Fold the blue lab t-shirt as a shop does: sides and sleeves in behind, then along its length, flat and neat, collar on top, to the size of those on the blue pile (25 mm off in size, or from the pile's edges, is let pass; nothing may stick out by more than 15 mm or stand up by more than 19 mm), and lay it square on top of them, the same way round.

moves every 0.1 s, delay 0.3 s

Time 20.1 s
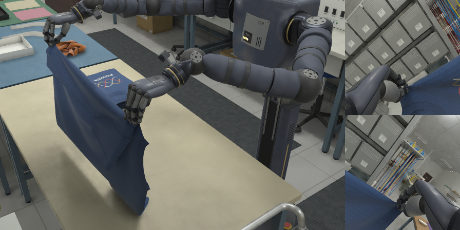C532 R390631585457586471429448453000t515538625i522550626m507551626r488547621l473549609e480622669 L474631458456585471571552547000t517462624i522448626m503454624r488453622l473451609e592622480

R494474495496500506500 L494474496496500506500
R495479496497500505500 L495478496496500505500
R496484498497500504500 L497484497497500504500
R498488499498500503500 L498489498498500503500
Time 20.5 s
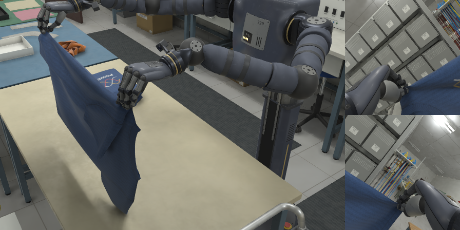C532 R386618583448578466435438457000t515538625i522550626m507551626r488547621l473549609e480620666 L470618456448578466565562543000t517461624i522448626m503454624r488453622l473451609e589620481

R499493500499500502500 L499494499
L500497500500500501500
hold
hold
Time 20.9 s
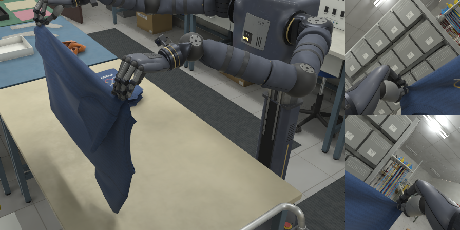C532 R385612582444574463438433459000t515538625i522550626m507551626r488547621l473549609e479619664 L469612455444574463562567541000t517461624i522447626m503454624r488453622l473451609e588618481

hold
hold
hold
hold
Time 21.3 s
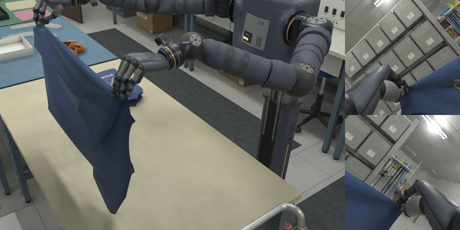C532 R384612582444574463438433459000t515538625i522550626m507551626r488547621l473549609e479619664 L469612455444574463562567541000t517461624i522447626m503454624r488453622l473451609e588618481

hold
hold
hold
hold
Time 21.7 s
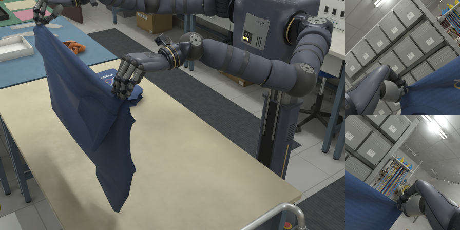C532 R384612582444574463438433459000t515538625i522550626m507551626r488547621l473549609e479619664 L469612455444574463562567541000t517461624i522447626m503454624r488453622l473451609e588618481

hold
hold
hold
hold
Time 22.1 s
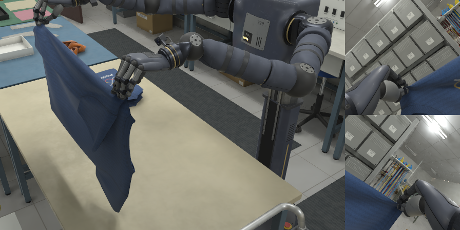C532 R384612582444574463438433459000t515538625i522550626m507551626r488547621l473549609e479619664 L469612455444574463562567541000t517461624i522447626m503454624r488453622l473451609e588618481

hold
hold
hold
hold
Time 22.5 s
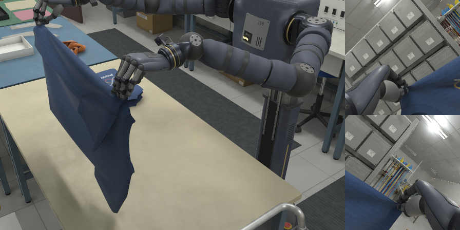C532 R384612582444574463438433459000t515538625i522550626m507551626r488547621l473549609e479619664 L469612455444574463562567541000t517461624i522447626m503454624r488453622l473451609e588618481

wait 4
R499496499 L499496499
R496491497 L496492497
R494486495e498487490 L494486496
R495485496 L495484496500499500500
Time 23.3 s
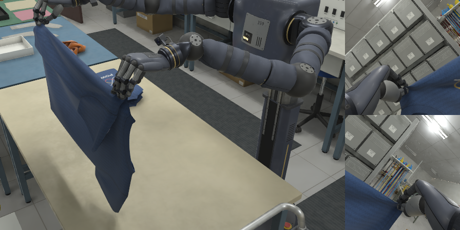C532 R384612582444574463438433459000t515538625i522550626m507551626r488547621l473549609e479619664 L469612455444574463562567541000t517461624i522447626m503454624r488453622l473451609e588618481

R503492502500500499500 L503492501
R512503508 L512503508
R519510513 L519510513
R522514515 L523514515e524507490
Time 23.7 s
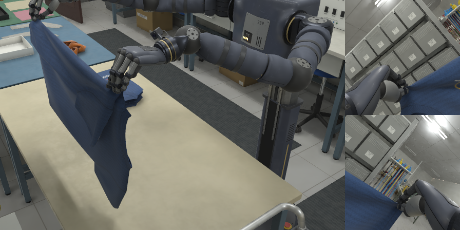C532 R382607580444574463438433459000t515538625i522550626m507551626r488547621l473549609e478615661 L466606453444574463562567541000t517461624i522447626m503454624r488453622l473451609e585615483

R523516516 L523517515e524508491
R522517515 L522517514501500499500
R521518514501500499500 L521518514
R521519514 L522518514
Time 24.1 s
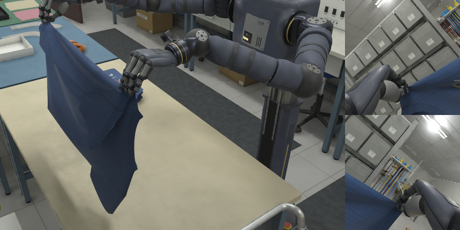C532 R390611586444574463438433459000t515538625i522550626m507551626r488547621l473549609e480619670 L474611459444574462561567541000t517461624i522447626m503454624r488453622l473451609e592618480

R521518514 L522518514501500499500
R521517514500500499500 L521518514501500498500
R521518514501500498500 L521518514
R521519514 L521519514
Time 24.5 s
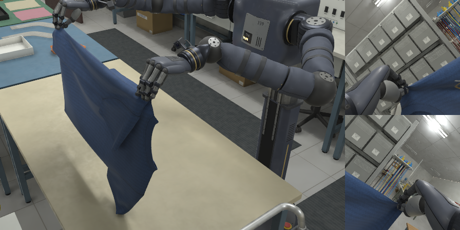C532 R399619592445575464437434459000t515538625i522550626m507551626r488547621l473549609e484623681 L484619465445575463562566542000t517461624i522447626m503454624r488453622l473451609e601623477

R521519514 L520519514501500499500
R521519514501499499500 L520519514501500498500e518503498
R520519514 L521519513
R520519514501500499500 L521519513501500499500
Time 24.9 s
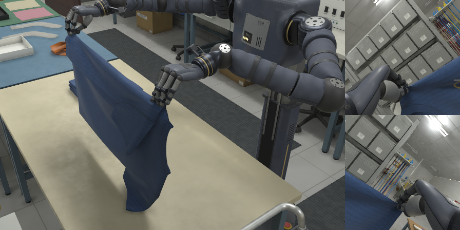C532 R409628598446576465436435458000t515538625i522550626m507551626r488547621l473549609e490625691 L493628471446576464563565542000t517461624i522447626m503454624r488453622l473451609e609627476

R520519514 L520520514
R520519513500500499500 L520519513501500499500
R520520513500500498500 L520520513
R520520514501500498500 L520520513500500499500
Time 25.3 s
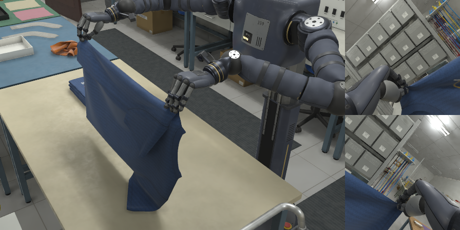C532 R417636604447577465436437457000t515538625i522550626m507551626r488547621l473549609e496625700 L502636477447577465564564543000t517461624i522447626m503454624r488453622l473451609e617629475

R520520514 L520520513500500498500
R520520513 L520520514
R520520513501500499500 L520520514501500499500
R520520513 L520520513501500499500e515501502
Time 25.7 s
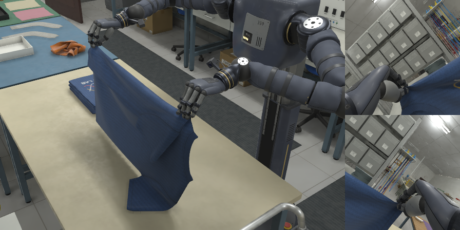C532 R426645609448579466434438457000t515538625i522550626m507551626r488547621l473549609e502623708 L510645482448578465565563544000t517461624i522448626m503454624r488453622l473451609e624632476

R519521513501500499500 L519520513501500499500
R519521513 L519521513501500499500
R519521514501500499500 L519521513
R519520513 L519520512501500499500
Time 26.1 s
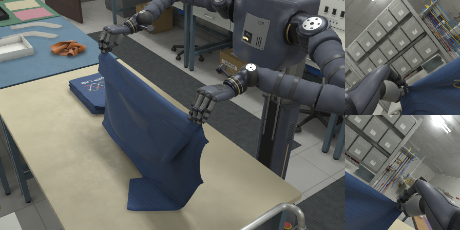C532 R435654615449579467434439456000t515538625i522550626m507551626r488547621l473549609e508619714 L519654488449579466566561544000t517461624i522448626m503454624r488453622l473451609e631634477

R517518511500500499500 L517518511
R514515509500500499500 L514515509500500499500
R510511507501500499500 L510511506500500499500
R506508505 L506508504
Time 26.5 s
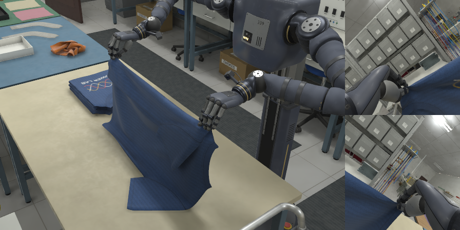C532 R443662620450580467433440456000t515538625i522550626m507551626r488547621l473549609e512613717 L527662494450580467566560545000t517461624i522448626m503454624r488453622l473451609e637636478

R503504503 L503505502
R501501501
hold
hold
